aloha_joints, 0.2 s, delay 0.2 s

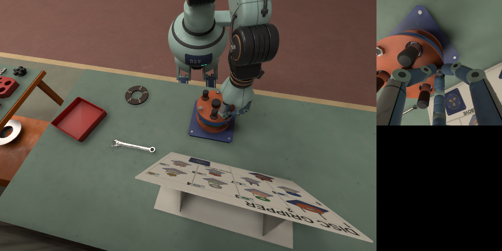R joints -9 22 94 -2 54 1, 490 82 122, 0 0 -100, 99 16 0, 10, tips 0 -13 146, 12 6 146, -11 7 146. Torso joints 224. Base. Camera 806 -47 614, -48 -2 -88, 1 100 -2
[-0.165, 0.388, 1.638, -0.038, 0.948, 0.019, 0.07, 0.000, -0.013, 0.146, 0.012, 0.006, 0.146, -0.011, 0.007, 0.146, 0.224, 0.000, 0.000, 0.000]

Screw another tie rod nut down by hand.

[-0.163, 0.389, 1.636, -0.033, 0.952, 0.862, 0.00, 0.000, -0.008, 0.144, 0.005, 0.004, 0.143, -0.006, 0.001, 0.143, 0.224, 0.000, 0.000, 0.000]
